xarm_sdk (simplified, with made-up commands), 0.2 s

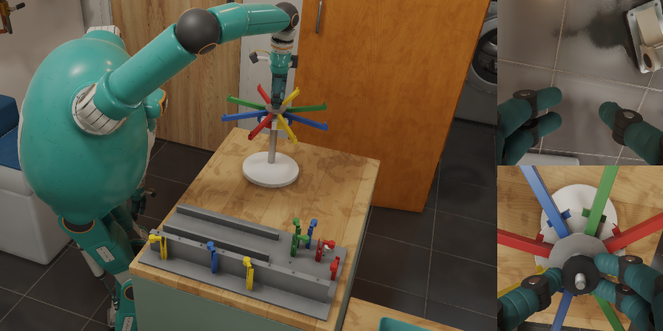R 491 -145 1146, 0 1 -100, 32 95 1, 22, tips 0 -21 145, 12 19 147, -12 17 146. L 66 331 372, -7 -6 -100, -36 -93 9, 30, tips 0 24 146, 12 -23 147, -12 -23 147. Base. Camera 132 -1375 1829, 19 79 -58, 98 -20 5
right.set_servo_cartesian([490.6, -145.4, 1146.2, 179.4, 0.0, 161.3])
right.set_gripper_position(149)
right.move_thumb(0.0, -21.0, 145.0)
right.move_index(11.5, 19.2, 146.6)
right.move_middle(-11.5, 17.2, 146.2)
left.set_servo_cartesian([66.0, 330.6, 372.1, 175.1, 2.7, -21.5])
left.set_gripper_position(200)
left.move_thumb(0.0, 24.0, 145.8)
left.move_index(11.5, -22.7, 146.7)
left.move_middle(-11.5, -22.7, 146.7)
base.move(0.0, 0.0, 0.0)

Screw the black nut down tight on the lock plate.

right.set_servo_cartesian([490.3, -144.1, 1146.5, 179.4, 0.1, 140.6])
right.set_gripper_position(51)
right.move_thumb(0.0, -16.0, 143.5)
right.move_index(11.5, 15.2, 145.1)
right.move_middle(-11.5, 14.8, 145.2)
left.set_servo_cartesian([66.6, 331.3, 372.1, 175.1, 2.6, -21.5])
left.set_gripper_position(205)
left.move_index(11.5, -22.6, 147.0)
left.move_middle(-11.5, -22.6, 147.0)
base.move(-0.1, 0.1, 0.0)
